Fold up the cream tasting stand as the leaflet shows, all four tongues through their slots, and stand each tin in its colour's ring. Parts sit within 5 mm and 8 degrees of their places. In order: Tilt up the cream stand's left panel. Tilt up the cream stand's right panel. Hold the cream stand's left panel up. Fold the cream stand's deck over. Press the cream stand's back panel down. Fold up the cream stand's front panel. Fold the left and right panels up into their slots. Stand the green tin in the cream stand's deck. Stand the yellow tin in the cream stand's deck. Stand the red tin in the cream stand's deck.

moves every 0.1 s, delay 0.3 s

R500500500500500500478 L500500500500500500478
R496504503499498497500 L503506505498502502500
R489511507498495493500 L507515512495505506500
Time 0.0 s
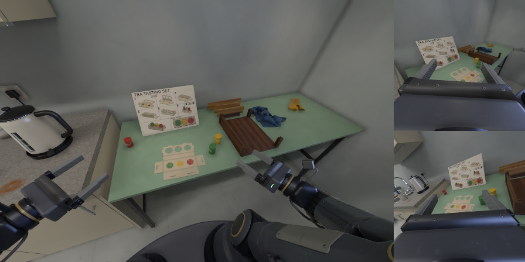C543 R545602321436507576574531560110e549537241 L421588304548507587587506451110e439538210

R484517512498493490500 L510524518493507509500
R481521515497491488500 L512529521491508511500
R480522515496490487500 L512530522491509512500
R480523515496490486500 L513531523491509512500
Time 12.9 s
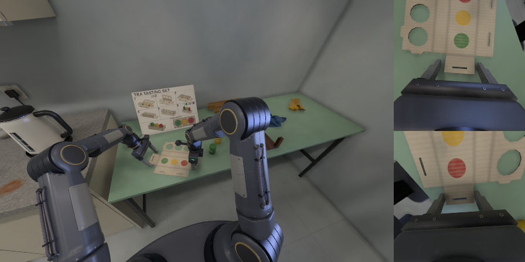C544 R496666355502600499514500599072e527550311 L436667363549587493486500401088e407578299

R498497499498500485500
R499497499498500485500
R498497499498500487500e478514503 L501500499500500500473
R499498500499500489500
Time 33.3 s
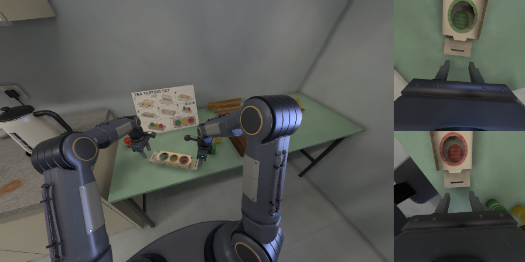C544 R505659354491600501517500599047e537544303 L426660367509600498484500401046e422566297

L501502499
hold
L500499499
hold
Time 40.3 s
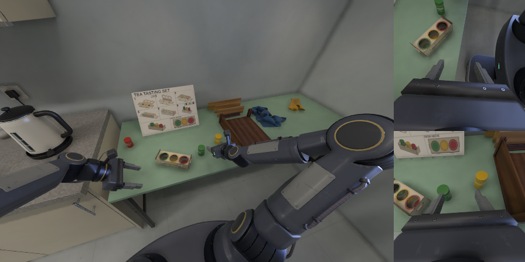C543 R522643369471560575593500536076e580549292 L440632317562574525537500407075e411541240

R490499498500503500500
hold
hold
hold
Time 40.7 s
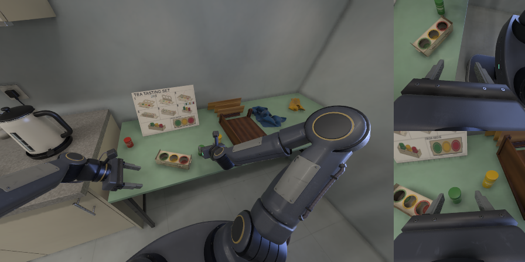C543 R512643368478560577596500528076e575551301 L440632317562574525537500407075e411541240

hold
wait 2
R494508503
R488517507
R488521512
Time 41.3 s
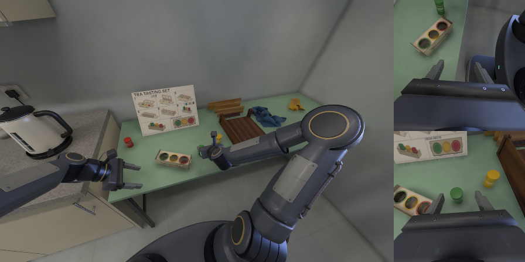C543 R511643368479560577596500527076e574551303 L440632317562574525537500407075e411541240

R492520515500500500481
R496516514
R497512510
R499506505
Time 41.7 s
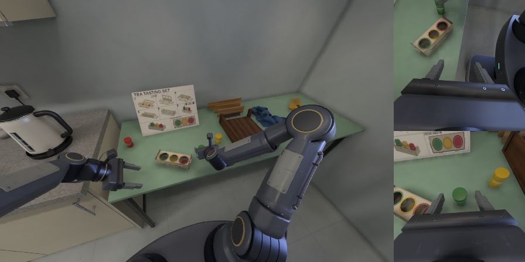C544 R507650372478560577596500527076e573558313 L440632317562574525537500407075e411541240

hold
R500499499
R500499499501500500478
hold
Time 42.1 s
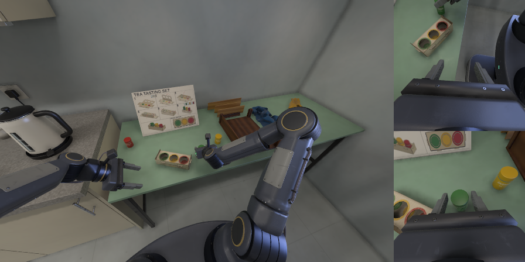C544 R506655376478560577596500527057e573564320 L440632317562574525537500407075e411541240

R500500499500500500500
hold
hold
R500500499500500500492
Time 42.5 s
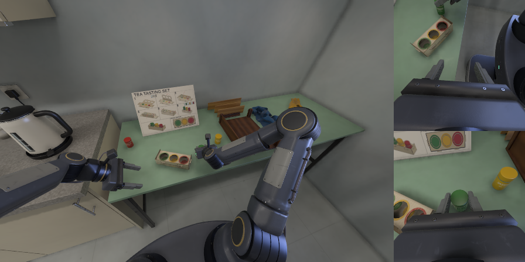C543 R506655376479560577596500527042e573565320 L440632317562574525537500407075e411541240

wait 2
R498483499500499500500
R493468498500498500500
R476468494500494500500
R459477491500491500500
R450483490500489500500
R448487489500487500500
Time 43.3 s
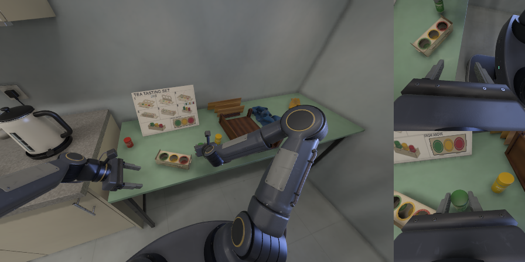C544 R504648376477560577596500528042e572559315 L440632317562574525537500407075e411541240

R448488488500487501500
R447488487500487501500
R448488488500488500500
R450489489500488500500
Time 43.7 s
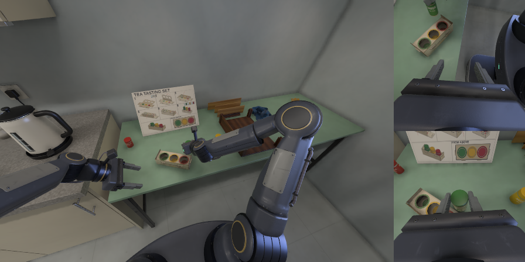C543 R484640372466560572590500543042e564556316 L440632317562574525537500407075e411541240

R453498489500488500500
R459508490501490500500
R476518494500494501500
R493522497500498501500
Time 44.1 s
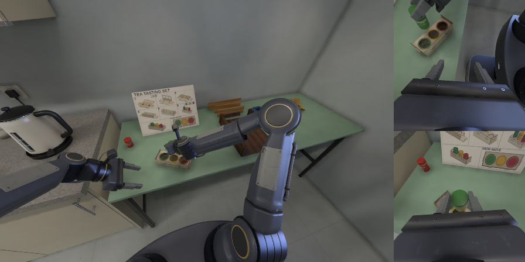C543 R461635368453560564581500559042e554557320 L440632317562574525537500407075e411541240

R501515499
hold
hold
hold
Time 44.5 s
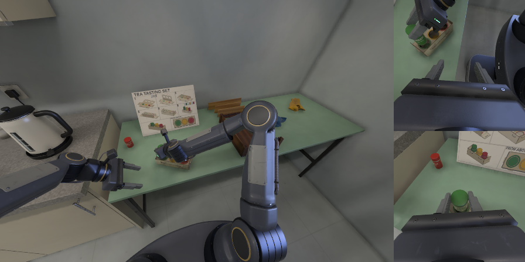C544 R450642365446560560574500567042e547564328 L440632317562574525537500407075e411541240

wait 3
R501505500
R501512501
R501516501
R501517500
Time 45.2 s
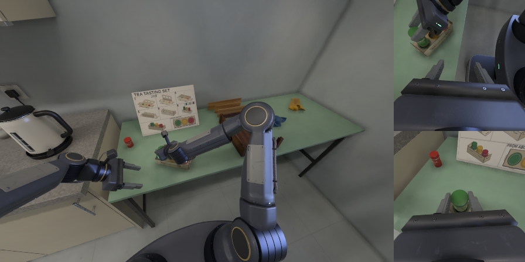C544 R450644365446560560574500567042e546565329 L440632317562574525537500407075e411541240

R501517499
R501514499
R501508499
hold
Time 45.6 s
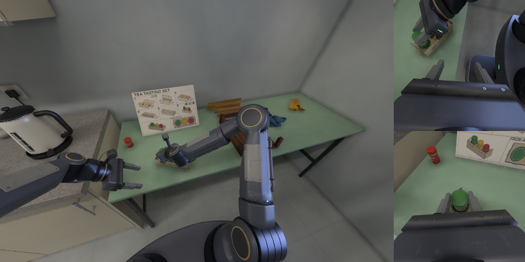C544 R450650365446560560574500567042e545570333 L440632317562574525537500407075e411541240

hold
R501500499500500500512
hold
hold
hold
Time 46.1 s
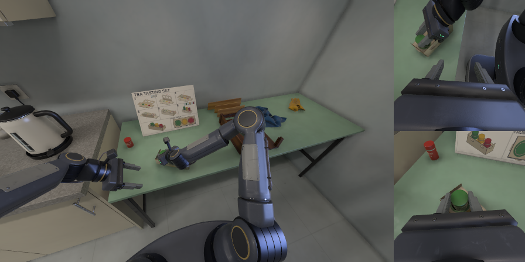C543 R450654365446559560574500567042e545574335 L440632317562574525537500407075e411541240

hold
hold
hold
hold
hold
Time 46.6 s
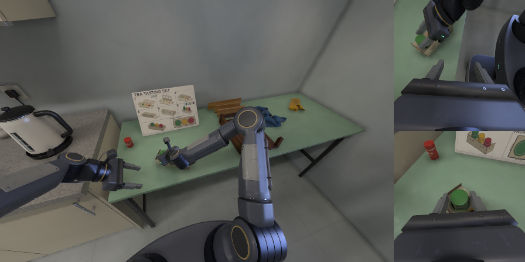C544 R450655365446560560574500567054e545574335 L440632317562574525537500407075e411541240

hold
R500499500
hold
R500499499
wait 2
R504486497
R510474496500501500522
R524478502500505500500
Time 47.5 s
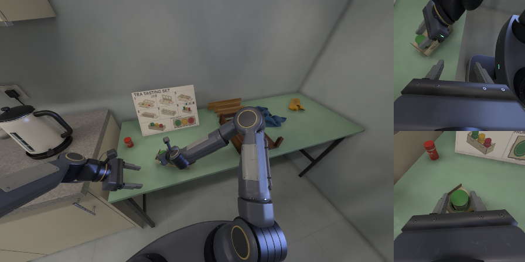C544 R450654365446560560574500567054e545574335 L440632317562574525537500407075e411541240

R538488509500509500500
R547494514500511500500
R550496516500512500500
R553497516500512500500
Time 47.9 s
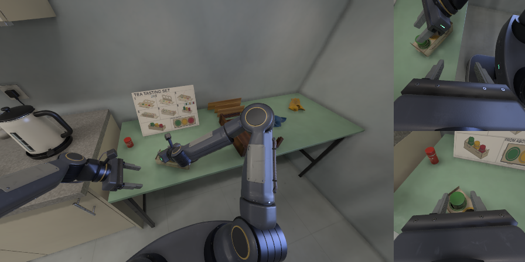C543 R455647365448560562577500564054e549566330 L440632317562574525537500407075e411541240

R551498515500512500500
R551498516500513500500
R551497515500512499500
R551497515500512499500
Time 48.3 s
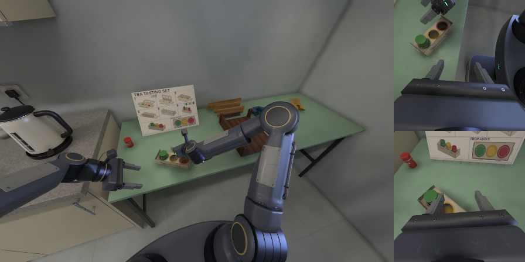C544 R477645372460560569587500550076e561561322 L440632317562574525537500407075e411541240

R552497515500512500500
R553497515501513500500
R551497515501512500500
R551497515500512500500
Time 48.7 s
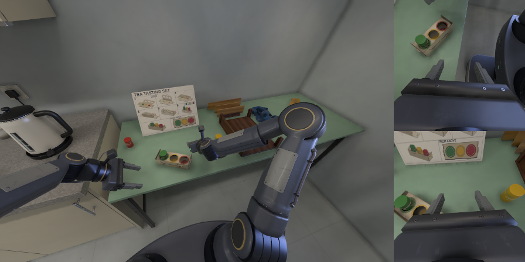C543 R499644379473560575594500533076e570557314 L440632317562574525537500407075e411541240

R548497513500512500500
R539497511500510500500
R531498508500507500500
R517499504500504500500
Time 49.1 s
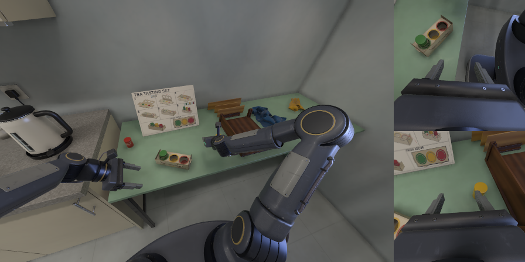C543 R522643386488560579599500515076e575554306 L440632317562574525537500407075e411541240

hold
hold
hold
hold
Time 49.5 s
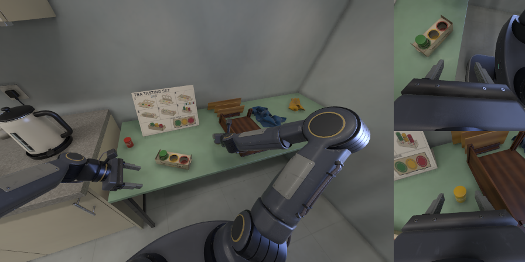C543 R535643390496560580600501504076e577553303 L440632317562574525537500407075e411541240

hold
R500499499
R500504503
R499512510
R499518516
R498520519
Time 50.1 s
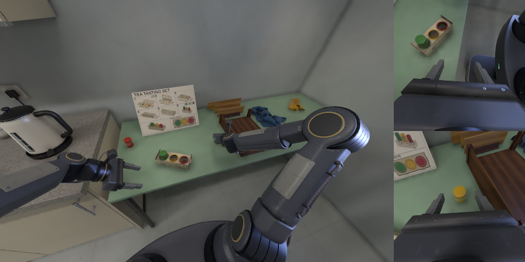C543 R535643390497560580600500504076e577553303 L440632317562574525537500407075e411541240

R498517516501500500481
R499515513
R500510508
R500503503500500500500
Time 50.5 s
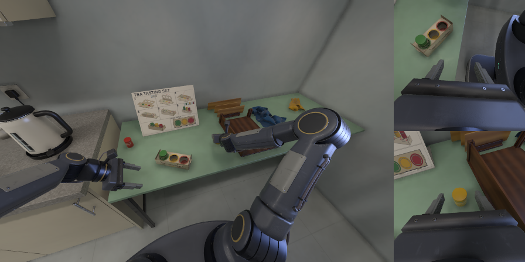C544 R535650396497560580600500504076e579560311 L440632317562574525537500407075e411541240

hold
hold
R500499499500500500478
hold
